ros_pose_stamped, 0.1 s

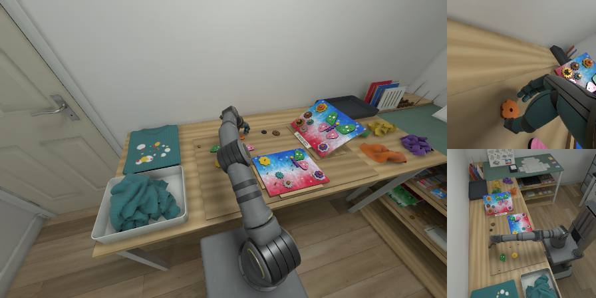R 649 -135 42, 0 -1 -100, 39 -92 1, 44, tips 13 11 104, 18 67 106, 3 68 106. Base. Camera 18 139 622, 67 -17 -72, -25 -97 0
pose: {position: {x: 0.6490, y: -0.1350, z: 0.0419}, orientation: {x: 0.980, y: 0.198, z: 0.000, w: 0.003}}
gripper: {position: 0.0437}
thumb: {thumb_x: 0.0130, thumb_y: 0.0111, thumb_z: 0.1043}
index: {index_x: 0.0176, index_y: 0.0670, index_z: 0.1056}
middle: {middle_x: 0.0033, middle_y: 0.0679, middle_z: 0.1058}
base: {forward: 0.0000, left: 0.0000, turn_left: 0.000}

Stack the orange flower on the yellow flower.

pose: {position: {x: 0.6489, y: -0.1355, z: 0.0285}, orientation: {x: 0.980, y: 0.198, z: 0.000, w: 0.003}}
gripper: {position: 0.0439}
thumb: {thumb_x: 0.0128, thumb_y: 0.0112, thumb_z: 0.1044}
index: {index_x: 0.0175, index_y: 0.0670, index_z: 0.1056}
middle: {middle_x: 0.0033, middle_y: 0.0680, middle_z: 0.1057}
base: {forward: 0.0002, left: 0.0001, turn_left: 0.000}
